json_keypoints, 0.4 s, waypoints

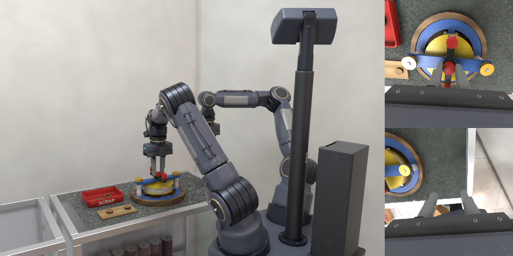R 426 -86 172, 0 0 -100, -23 -97 0, 50. L 520 99 103, 1 0 -100, -23 -97 0, 25. Base. Camera -463 923 516, 68 -71 -18, -72 -70 1
{"right": {"points": [425.7, -85.7, 292.1, 434.0, -51.7, 172.1, 417.9, -119.6, 172.1]}, "left": {"points": [519.4, 99.0, 223.2, 515.3, 76.9, 103.2, 525.6, 120.7, 103.2]}, "base": [0.0, 0.0, 0.000]}

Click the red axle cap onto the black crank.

{"right": {"points": [425.6, -85.5, 292.1, 434.0, -51.7, 172.1, 417.9, -119.6, 172.1]}, "left": {"points": [519.0, 98.9, 223.5, 512.7, 67.1, 103.5, 527.6, 130.4, 103.5]}}
